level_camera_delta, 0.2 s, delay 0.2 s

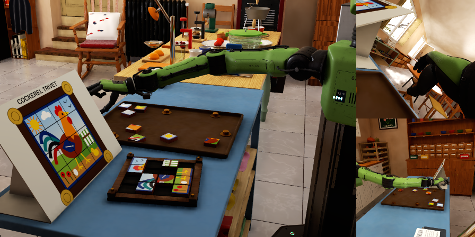R -303 515 1417, -66 74 -13, -69 -67 -25, 56, tips 16 11 124, 24 82 125, 6 82 126, -10 40 66. Base. Camera 605, 0 37 93, 100 -1 0

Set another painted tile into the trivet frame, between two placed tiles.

R516509532515470484501t500500500i500500500m500500500r500501499 B500500500
